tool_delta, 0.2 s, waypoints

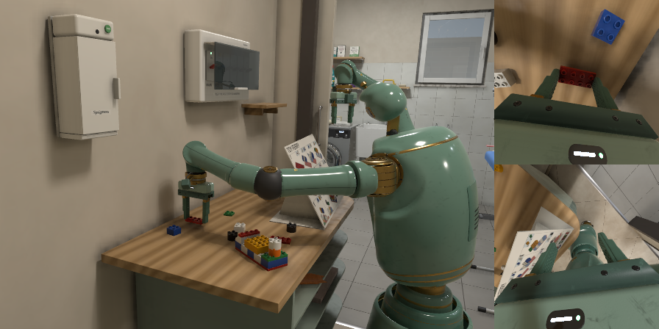R 415 133 1664, 1 100 0, 89 0 45, 77. L -158 424 1197, 0 100 0, -89 0 45, 63. Base. Camera 1276, 0 20 98, 100 -2 0

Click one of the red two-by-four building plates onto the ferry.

R500500500 L506480469500501508490 B500500500
